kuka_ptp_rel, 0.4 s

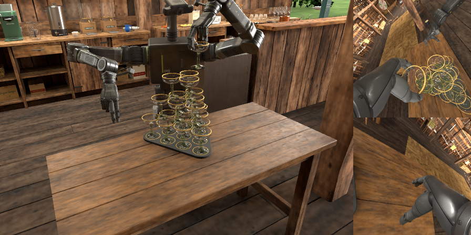R joints 122 65 -115 110 -106 57 -135, 524 -300 938, 0 0 -100, 100 10 0, 96, tips 15 -12 123, 24 106 124, 7 106 126, -10 40 66, -22 39 60. L joints 115 31 -54 92 99 -99 19, 440 86 1215, 0 0 -100, -64 76 0, 78, tips 15 -2 124, 24 -96 125, 6 -95 125, -10 -42 56, -22 -42 51. Torso joints 219. Base. Camera 1598 -119 1423, -90 8 -43, 9 100 -2

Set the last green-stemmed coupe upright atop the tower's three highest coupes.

R: PTP_REL {A1 0.29, A2 -0.02, A3 0.15, A4 0.13, A5 0.13, A6 0.31, A7 0.03}
L: PTP_REL {A1 2.53, A2 -6.60, A3 -3.16, A4 -1.64, A5 -2.20, A6 2.56, A7 6.33}
L: GRIP(62.7)
SET_torso({t1 -1.5})
